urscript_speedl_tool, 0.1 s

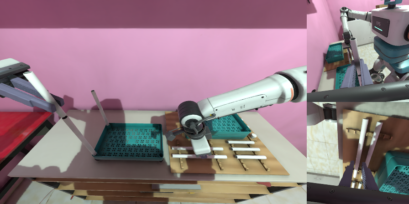R 212 450 204, 42 91 -1, 1 0 100, 24. L -258 172 201, 89 42 -17, -19 0 -98, 13. Base. Head 0 40. Camera 519, 0 64 77, 100 0 0

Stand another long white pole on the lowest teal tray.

speedl(in_tool([0.015, 0.000, 0.033, 0.00, 0.00, 0.00]), a=5) # right
rq_move(206) # right
speedl(in_tool([-0.014, -0.005, 0.005, 0.00, 0.00, 0.00]), a=5) # left
rq_move(255) # left
set_base([0.000, 0.000, 0.00])
set_head([0.00, 0.00])
